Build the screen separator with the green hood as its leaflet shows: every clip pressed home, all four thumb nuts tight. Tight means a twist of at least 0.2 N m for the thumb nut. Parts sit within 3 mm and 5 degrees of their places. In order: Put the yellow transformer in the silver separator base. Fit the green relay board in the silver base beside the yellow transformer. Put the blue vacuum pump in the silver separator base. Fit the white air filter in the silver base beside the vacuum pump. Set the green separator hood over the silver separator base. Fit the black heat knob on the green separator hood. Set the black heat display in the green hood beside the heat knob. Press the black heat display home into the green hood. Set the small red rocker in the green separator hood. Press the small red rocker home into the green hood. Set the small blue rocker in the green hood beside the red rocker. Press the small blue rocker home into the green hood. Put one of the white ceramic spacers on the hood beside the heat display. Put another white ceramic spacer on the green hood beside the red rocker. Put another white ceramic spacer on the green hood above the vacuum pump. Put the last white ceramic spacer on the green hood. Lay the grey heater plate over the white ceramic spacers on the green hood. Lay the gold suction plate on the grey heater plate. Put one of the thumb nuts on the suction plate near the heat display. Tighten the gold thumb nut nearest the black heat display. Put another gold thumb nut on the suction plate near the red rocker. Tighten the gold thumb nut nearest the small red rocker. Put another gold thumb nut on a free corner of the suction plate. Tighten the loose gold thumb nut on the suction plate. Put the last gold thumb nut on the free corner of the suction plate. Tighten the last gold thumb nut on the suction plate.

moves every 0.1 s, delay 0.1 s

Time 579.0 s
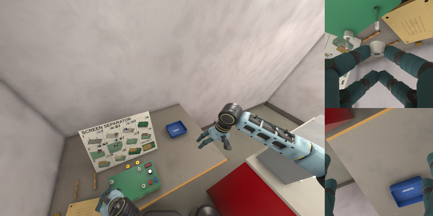C543 R565630322500600500400500500111t519434631i519566631m481566631r481434631e617578266 L438658271437573527461500408012t519512630i519484631m481494630r481506630e428609194 E500543

L498507500
L499507500
L499507499
L499506499
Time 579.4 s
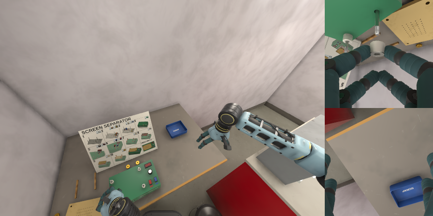C543 R565630322500600500400500500111t519434631i519566631m481566631r481434631e617578266 L438660271437573527461500408012t519512630i519484631m481494630r481506630e429609194 E500543

L499505499
L500504499
L500504499
L500504499
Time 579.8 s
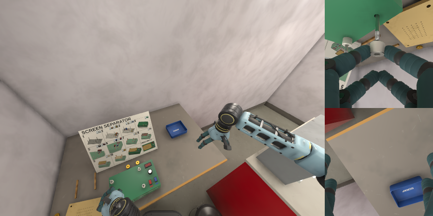C543 R565630322500600500400500500111t519434631i519566631m481566631r481434631e617578266 L438663271437573527461500408012t519512630i519484631m481494630r481506630e429609195 E500543

L499504499
L499504499
L500504498
L500505498
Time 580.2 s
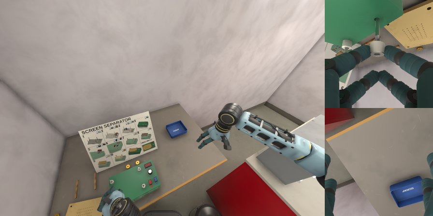C543 R565630322500600500400500500111t519434631i519566631m481566631r481434631e617578266 L438664271437573527461500408012t519512630i519484631m481494630r481506630e429609195 E500543

L500505499
L499504499
hold
hold
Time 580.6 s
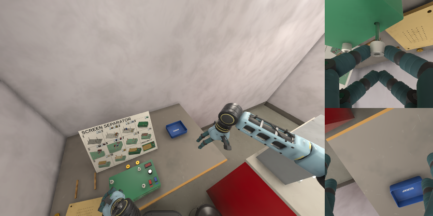C543 R565630322500600500400500500111t519434631i519566631m481566631r481434631e617578266 L438665271437573527461500408012t519512630i519484631m481494630r481506630e429610195 E500543

hold
hold
L500502499
L500505499
L499506499
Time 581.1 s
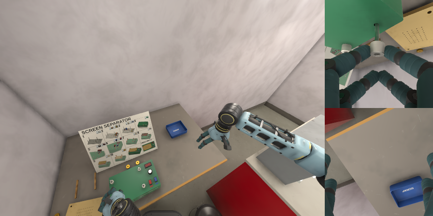C543 R565630322500600500400500500111t519434631i519566631m481566631r481434631e617578266 L438666271437573527461500408012t519512630i519484631m481494630r481506630e429610195 E500543

L499507499
L499507499
L499508499
L499508499
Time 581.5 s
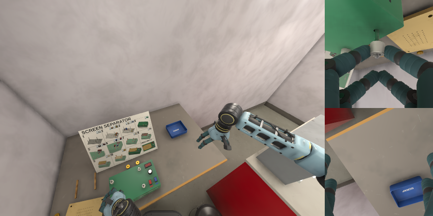C543 R565630322500600500400500500111t519434631i519566631m481566631r481434631e617578266 L438669271437573527461500408012t519512630i519484631m481494630r481506630e429610196 E500543

L499508499
L500508499
L500506499
L500505499
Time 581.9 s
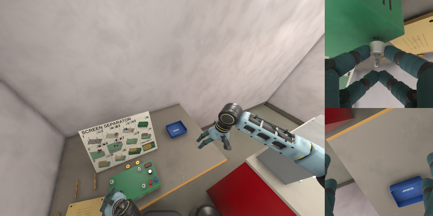C543 R565630322500600500400500500111t519434631i519566631m481566631r481434631e617578266 L438671271437573527461500408012t519512630i519484631m481494630r481506630e429610196 E500543

L499504499
L499503499
L499503499
L499503500
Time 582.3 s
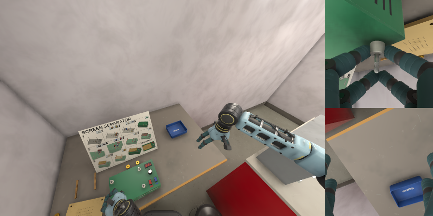C543 R565630322500600500400500500111t519434631i519566631m481566631r481434631e617578266 L438672271437573527461500408012t519512630i519484631m481494630r481506630e430611196 E500543

L499503500
hold
L499500499
hold
hold
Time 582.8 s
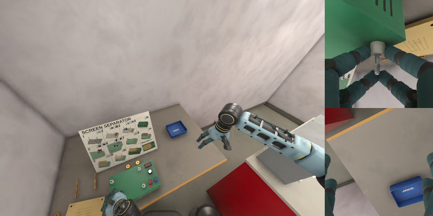C543 R565630322500600500400500500111t519434631i519566631m481566631r481434631e617578266 L438673271437573527461500408011t518512630i519485630m481494630r481506630e430611197 E500543

hold
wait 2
Lt500496498i500507498m500506497r500494497
Lt500499500i500501500m500501500r500499500
Lt500502500i500498500m500498500r500502500
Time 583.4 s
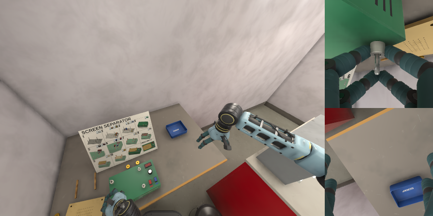C543 R565630322500600500400500500111t519434631i519566631m481566631r481434631e617578266 L438673271437573527461500408012t518513630i519484631m481494630r481506630e430611196 E500543

Lt500504500i500496500m500496500r500504500
L499500499t500508500i500492500m500488500r500512500
Lt500508500i500490500m500488500r500513500
Lt500504500i500490500
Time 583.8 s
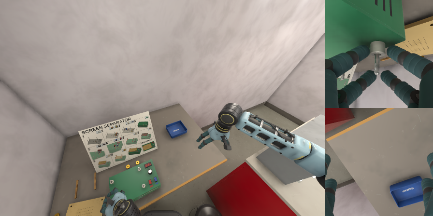C543 R565630322500600500400500500111t519434631i519566631m481566631r481434631e617578266 L438673271437573527461500408023t518519631i519480630m481487630r481513631e430611196 E500543

Li500492500
Li500496501m500497501
Lt500500501i500501501
hold
Li500503500
Li500503500
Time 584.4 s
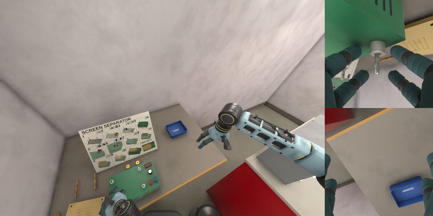C543 R565630322500600500400500500111t519434631i519566631m481566631r481434631e617578266 L438672271437573527461500408032t518521631i519473631m481479631r481521631e429611196 E500543

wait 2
L499496499i500502500
L499492499
L499485499i500502500
L499478499i500504500
L500470500
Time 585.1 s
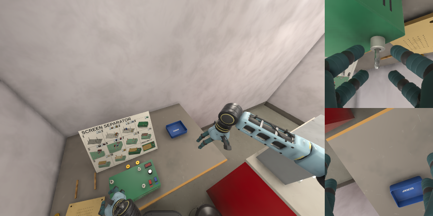C543 R565630322500600500400500500111t519434631i519566631m481566631r481434631e617578266 L438669271437573527461500408029t518521631i519476631m481479631r481521631e429610195 E500543

L500464500
L499463500
L499466499
L499476499
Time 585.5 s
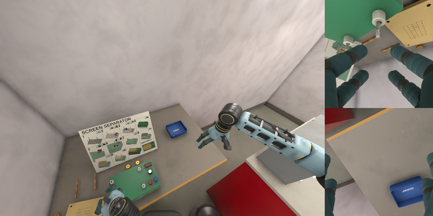C543 R565630322500600500400500500111t519434631i519566631m481566631r481434631e617578266 L438658271438573527461500408026t518521631i519479631m481479631r481521631e429608194 E500543

hold
hold
hold
hold
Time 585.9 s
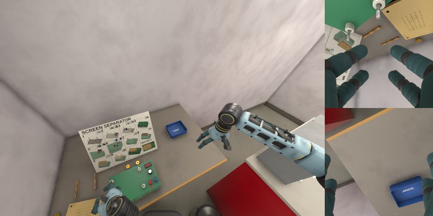C543 R565630322500600500400500500111t519434631i519566631m481566631r481434631e617578266 L438654271437573527461500408026t518521631i519479631m481479631r481521631e429608193 E500543

hold
L498501499501499499500
L494503503502497498500
L487507511505492495500e498504506
L477512521510484491500
